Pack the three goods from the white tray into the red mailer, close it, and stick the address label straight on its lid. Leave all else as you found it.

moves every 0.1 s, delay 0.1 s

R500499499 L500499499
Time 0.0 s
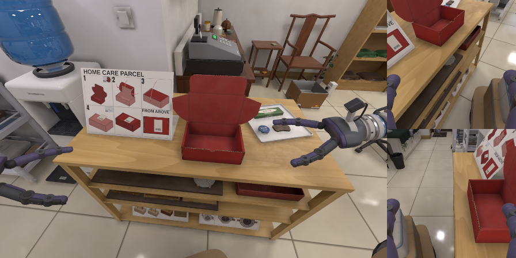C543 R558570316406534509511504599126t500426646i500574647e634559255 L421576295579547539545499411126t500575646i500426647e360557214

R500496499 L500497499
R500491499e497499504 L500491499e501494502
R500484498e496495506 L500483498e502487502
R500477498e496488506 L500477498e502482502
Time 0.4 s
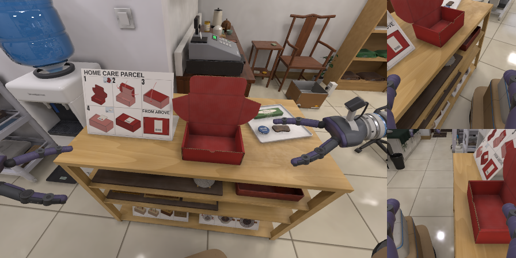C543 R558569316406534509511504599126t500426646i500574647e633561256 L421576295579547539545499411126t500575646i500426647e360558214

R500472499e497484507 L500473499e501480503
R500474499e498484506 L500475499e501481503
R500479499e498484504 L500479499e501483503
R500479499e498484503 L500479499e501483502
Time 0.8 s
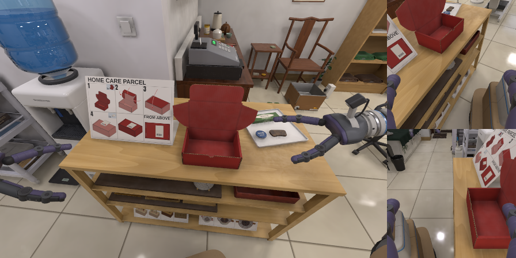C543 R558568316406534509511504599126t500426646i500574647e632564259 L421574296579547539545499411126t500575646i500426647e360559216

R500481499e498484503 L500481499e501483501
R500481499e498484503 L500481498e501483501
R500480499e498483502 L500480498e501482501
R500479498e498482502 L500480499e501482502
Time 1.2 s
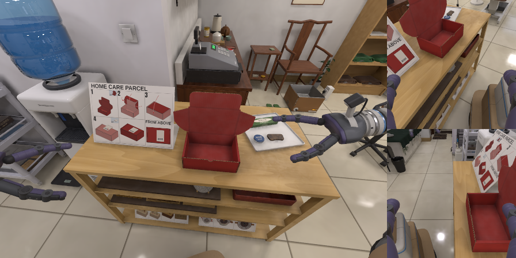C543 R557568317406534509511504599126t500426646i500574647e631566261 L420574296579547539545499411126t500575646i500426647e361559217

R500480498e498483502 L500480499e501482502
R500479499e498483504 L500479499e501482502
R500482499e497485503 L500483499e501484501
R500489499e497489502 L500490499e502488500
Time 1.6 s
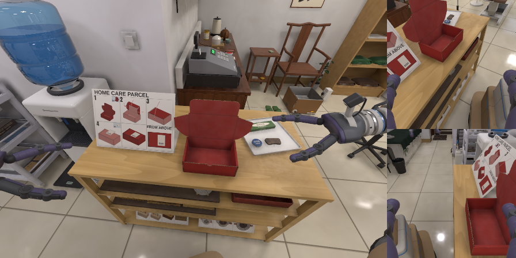C543 R557568318406534509511504599126t500426646i500574647e630567262 L420575297579547539545499411126t500575646i500426647e361560217

hold
hold
R500499498
hold
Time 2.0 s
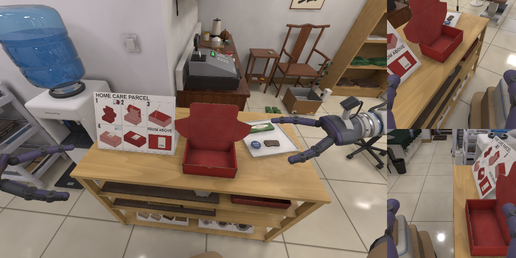C543 R557570318406534509511504599126t500426646i500574647e629568263 L420577297579547539545499411126t500575646i500426647e361560217

hold
B499499501
B497496506
B493491513
B488486520
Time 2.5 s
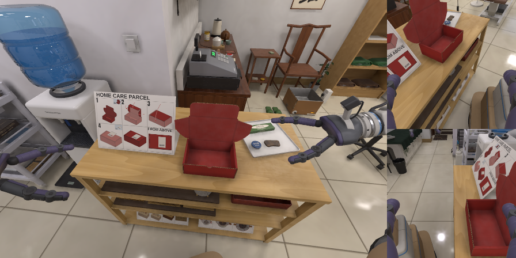C543 R557570317407534509511504599126t500426646i500574647e629568262 L420577297579547539545499411126t500575646i500426647e362560217

B484481527
B480476535
R501499499 B477471541
B474467546
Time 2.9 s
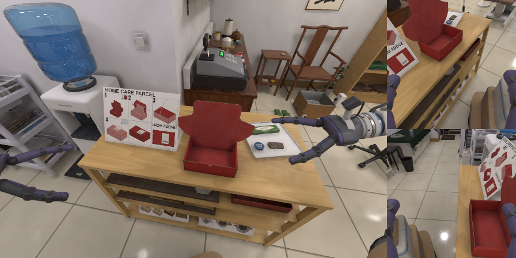C543 R558570317407534509511504599126t500426646i500574647e630568262 L420577296579547539545499411126t500575646i500426647e362560217

B471464552
B468459558
B466457560
L502498499 B465455563
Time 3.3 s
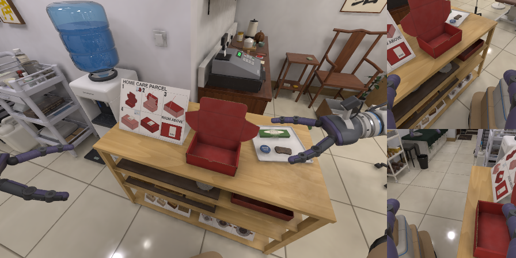C543 R557570317407534509511504599126t500426646i500574647e630568262 L420577297579547539545499411126t500575646i500426647e362560217

B463452568
B463451569
B461449570
B462450569
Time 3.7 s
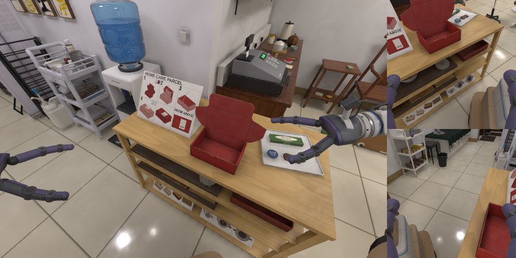C543 R557570318407534509511504599126t500426646i500574647e629568263 L420577297579547539545499411126t500575646i500426647e362560217

B463451568
R500499500 B463452568
B464454565
B466457561
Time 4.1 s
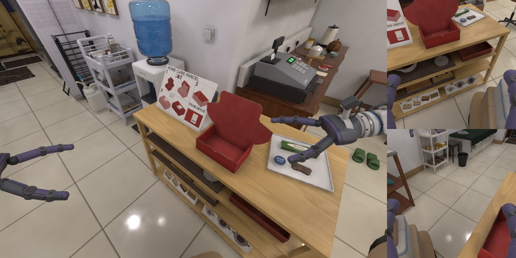C543 R557570318406534509511504599126t500426646i500574647e629568263 L420576297579547539545499411126t500575646i500426647e361560218

B468459557
B470462554
B473465549
B477470542
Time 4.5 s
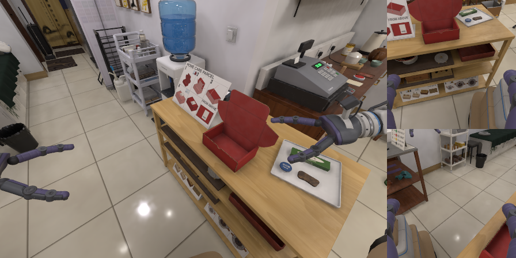C543 R557570318406534509511504599126t500426646i500574647e629568263 L420576297579547539545499411126t500575646i500426647e361560218

B479475536
B483480529
B487484522
B492490515
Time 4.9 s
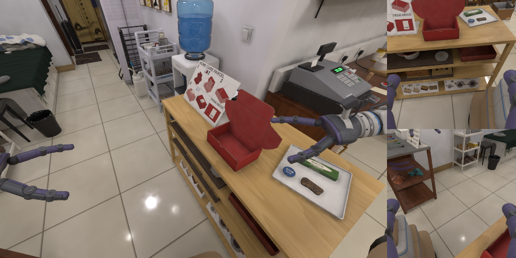C543 R557570318406534509511504599126t500426646i500574647e628568263 L420576297579547539545499411126t500575646i500426647e361560218

B496495508
hold
B499499501
B499499502
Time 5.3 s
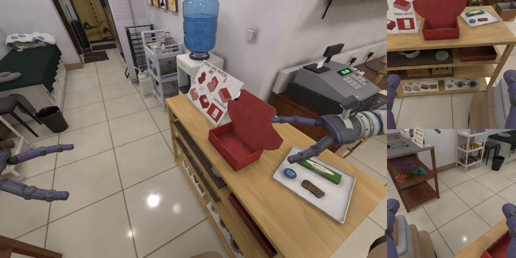C543 R557570318406534509511504599126t500426646i500574647e629568263 L420576297579547539545499411126t500575646i500426647e361560218

B498498503
B498497503
B497497504
B497496506
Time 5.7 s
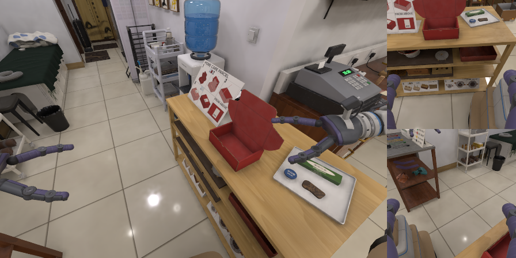C543 R557570318406534509511504599126t500426646i500574647e629568263 L420576297579547539545499411126t500575646i500426647e361560217

B496495507
B495495508
B495494509
B495494509
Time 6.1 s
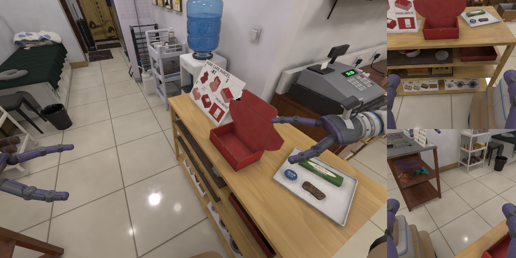C543 R557570318406534509511504599126t500426646i500574647e629568262 L420576297579547539545499411126t500575646i500426647e361560217

B494493510
B494493511
B494493511
B493492511
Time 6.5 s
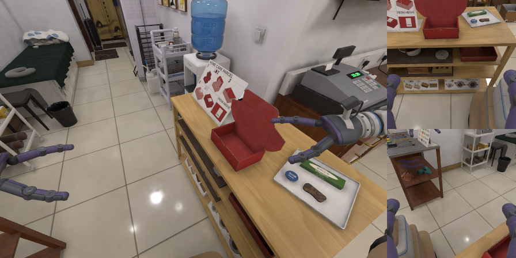C543 R557570318406534509511504599126t500426646i500574647e629568263 L420576297579547539545499411126t500575646i500426647e361560217

B493491512
B493492512
B493492512
B493492512
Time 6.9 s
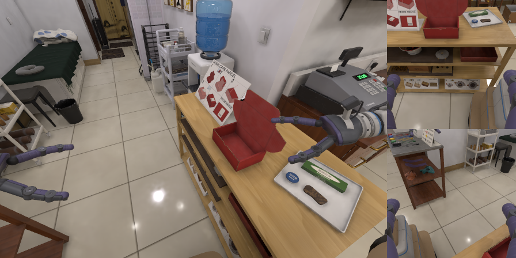C543 R557570318406534509511504599126t500426646i500574647e629568263 L420576297579547539545499411126t500575646i500426647e361560217

B493492512
B493492512
B493492511
B493492511
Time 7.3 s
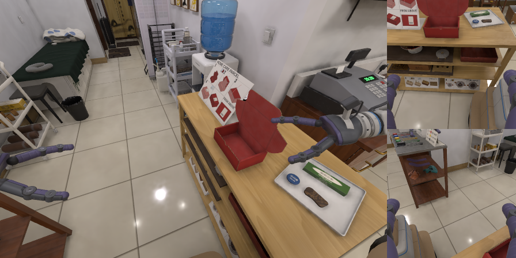C543 R557570318406534509511504599126t500426646i500574647e629568263 L420576297579547539545499411126t500575646i500426647e361560217

B494492511
B494493511
B494493510
B495493509
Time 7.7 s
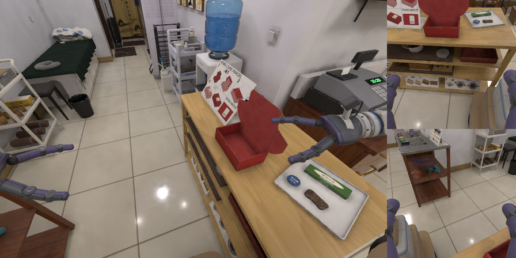C543 R557570318406534509511504599126t500426646i500574647e629568263 L420576297579547539545499411126t500575646i500426647e361560217

B495494508
B495495507
B496496507
B497496506
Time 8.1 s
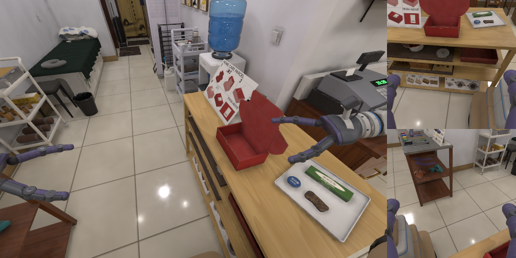C543 R557570318406534509511504599126t500426646i500574647e629568263 L420576297579547539545499411126t500575646i500426647e361560217

B497497505
B498497504
B498498503
hold
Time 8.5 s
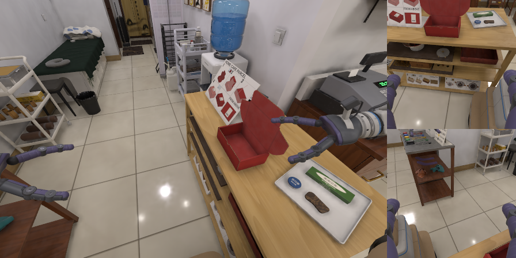C543 R557570318406534509511504599126t500426646i500574647e629568263 L420576297579547539545499411126t500575646i500426647e361560217

hold
hold
hold
hold
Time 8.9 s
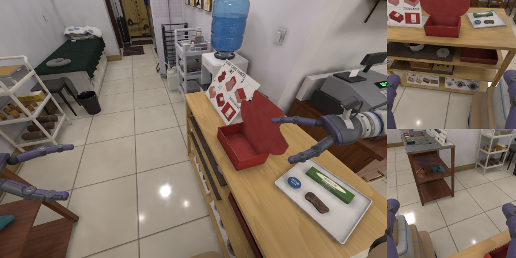C543 R557570318406534509511504599126t500426646i500574647e629568263 L420576297579547539545499411126t500575646i500426647e361560217

hold
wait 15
R494507508500501500500t500512500i500488500e503493501
R488518518500503499500e505488502
R485530523500505498500t500510499i500490499e502494504
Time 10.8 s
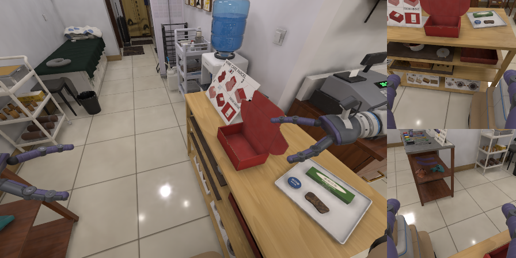C543 R556571319407534509511504599125t500429647i500571647e629567263 L420576297579547539545499411126t500575646i500426647e361560217

R486539523500507498500t500507499i500490499
R493547517501510498500t500506500i500489500
R501551509501513497500t500506500i500488500
R513552498501515496500t500506500i500488500
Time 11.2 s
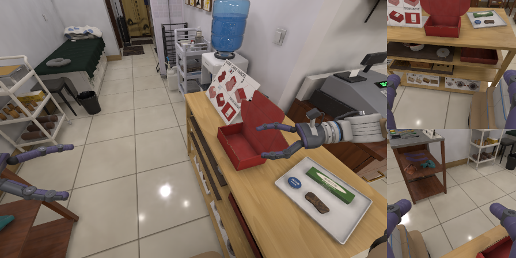C543 R551587329409537517520504598097t500442646i500555647e629568263 L420576297579547539545499411126t500575646i500426647e361560217

R524548492501515496500t500507500i500495500
R533543488500514495500t500508500i500495500
R538537487499513495500t500508500
R543532487499512495500t500499500i500494500
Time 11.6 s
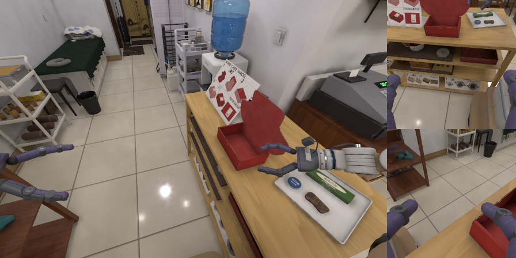C543 R560608327416541536540502592079t500450646i500546647e626578248 L420576297579547539545499411126t500575646i500426647e361560217

R546527488499511495500t500508500i500479498
R549523489498510496500t500502500i500499500
R550520491497509496500t500503500i500505500
R551517492497509495500
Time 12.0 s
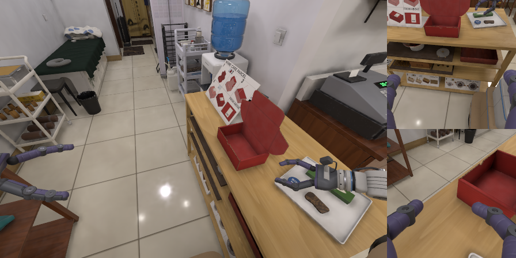C543 R580621323426547548555500584059t500457646i500533646e625577236 L420576297579547539545499411126t500575646i500426647e361560218

R552514493497508495500
R554512495496508495500
R555510497495508496500
R554508499495507496500
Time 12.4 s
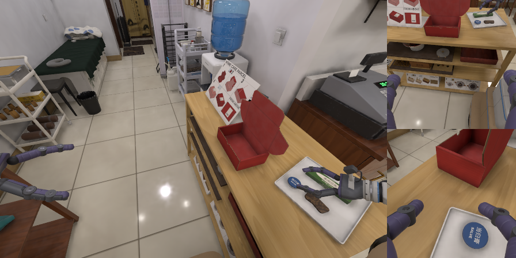C543 R603628321436554554565500576069t500456646i500542646e628571235 L420576297579547539545499411126t500575646i500426647e361560218

R554507501496506495500
R554506502495507495500
R554506504495507495500
R552506506495507495500
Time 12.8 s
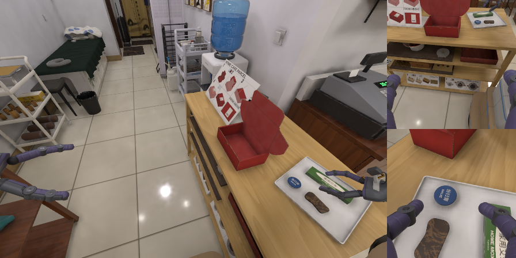C543 R627632321444561556572501570069t500456646i500542646e633564244 L420576297579547539545499411126t500575646i500426647e361560218

R551506509495508495500e502483540
R541507509495508494500
R528507508496506495500
R515504506498505497500
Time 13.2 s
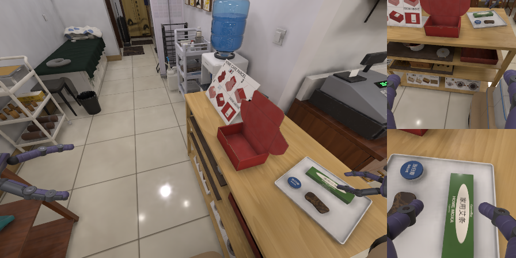C543 R647636323454568557579502562069t500456646i500542646e633557259 L420576297579547539545499411126t500575646i500426647e361560217

R506500503500502498500
hold
hold
hold
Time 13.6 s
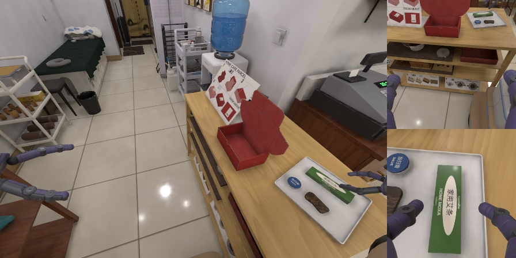C543 R651638325458571557581500559069t500456646i500542646e633558262 L420576297579547539545499411126t500575646i500426647e361560217

hold
R498497499
R498496499
hold
R499497498
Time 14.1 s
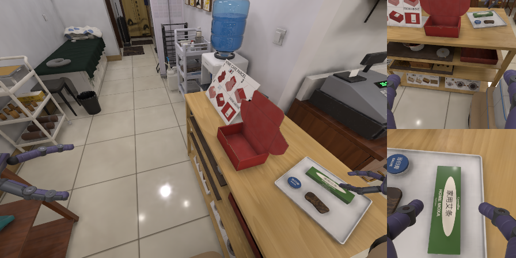C543 R651638325458571557581500559069t500456646i500542646e633558261 L420576297579547539545499411126t500575646i500426647e361560217

hold
hold
R495509501
R491521503500501500500
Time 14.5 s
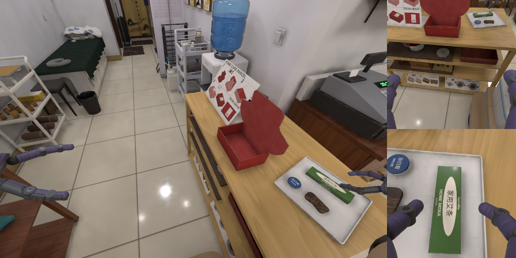C543 R651638325458571557581500559069t500456646i500542646e633557261 L420576297579547539545499411126t500575646i500426647e361560217

R490528505
R491530506
R493524506
R494517505
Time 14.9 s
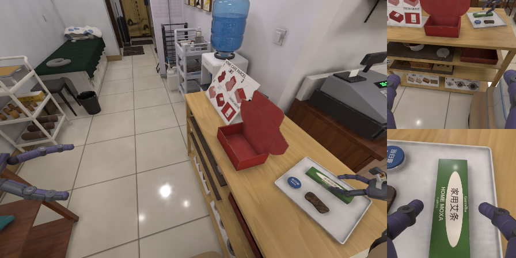C543 R647649327458571557581501558069t500456646i500542646e630565265 L420576297579547539545499411126t500575646i500426647e361560217

R497508503
hold
hold
hold
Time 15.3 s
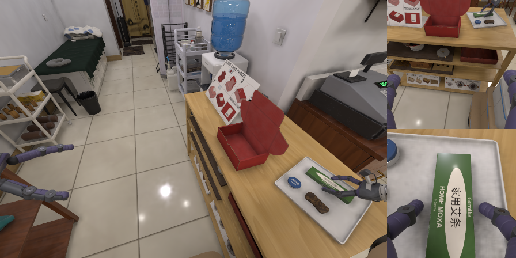C543 R646654329459571557581500558069t500456646i500542646e626570268 L420576297579547539545499411126t500575646i500426647e361560217

hold
hold
R500499498
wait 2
R499498499
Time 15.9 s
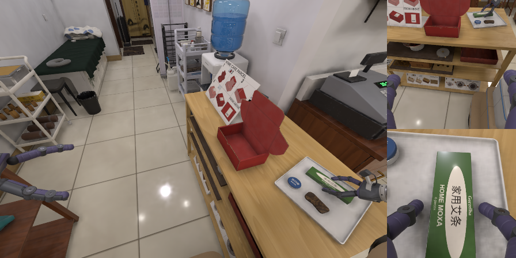C543 R646654329459571557581500558069t500456646i500542646e626570268 L420576297579547539545499411126t500575646i500426647e361560217

hold
Rt500505500i500495500
hold
Rt500505500i500495500
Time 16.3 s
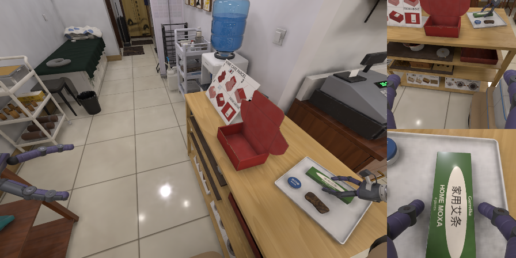C543 R646654329459571557581500558065t500459646i500540646e626570268 L420576297579547539545499411126t500575646i500426647e361560217

Rt500505500i500495500
Rt500505500i500495500
Rt500505500i500495500
Rt500505500i500495500
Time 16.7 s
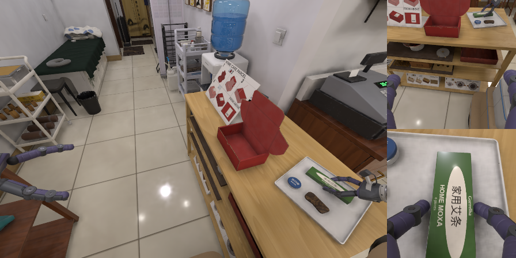C543 R646654329459571557581500558053t500465646i500535646e626570268 L420576297579547539545499411126t500575646i500426647e361560217

Rt500505500i500495500
Rt500501500i500499500
Rt500506498i500491498
Rt500511497i500484496
Rt500514497i500479495
R499496498t500513497
R498488498t500514497i500479495
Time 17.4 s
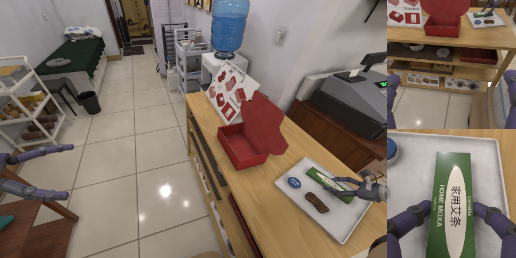C543 R646654329459571557581500558046t500469646i500532646e626570268 L420576297579547539545499411126t500575646i500426647e361560217

R495480498500501501500
R486478497i500480495
R477482495500500501500e512485466
R475483495501500502500e509489467
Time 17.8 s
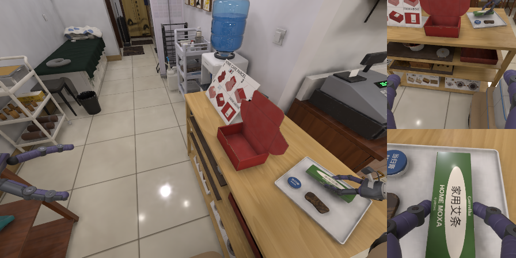C543 R642648328459571558582501557046t500469646i500532646e631564260 L420576297579547539545499411126t500575646i500426647e361560217

R470483494501501503500
R459483493501501504500
R449482493502501505500
R444482493502501505500e489519463
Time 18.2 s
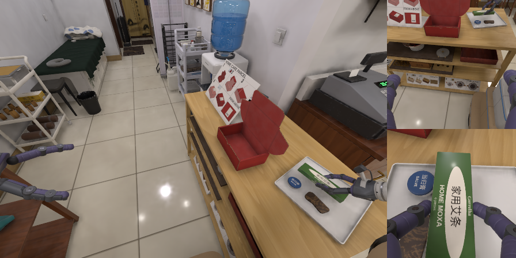C543 R627642325457569559583504556046t500469646i500532646e633561245 L420576297579547539545499411126t500575646i500426647e361560217

R443484494501501505500e485523469
R442485497501501505500e486519477
R442486501501501506500e488516485
R443486505501502505500e489517492
